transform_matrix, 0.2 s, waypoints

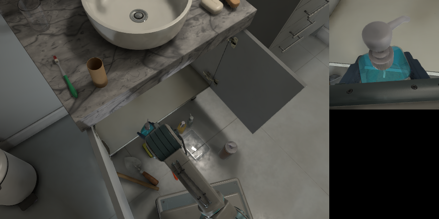R 588 198 287, 68 47 -57, 57 -82 0, 71. Camera 128 266 1496, 41 -15 -90, -24 -97 5
matrix: 0.468 0.565 0.679 0.588 0.321 -0.825 0.466 0.198 0.824 0.000 -0.567 0.287; gripper: 0.071

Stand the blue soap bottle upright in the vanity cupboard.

matrix: 0.479 0.536 0.695 0.627 0.304 -0.844 0.442 0.229 0.824 0.000 -0.567 0.299; gripper: 0.065
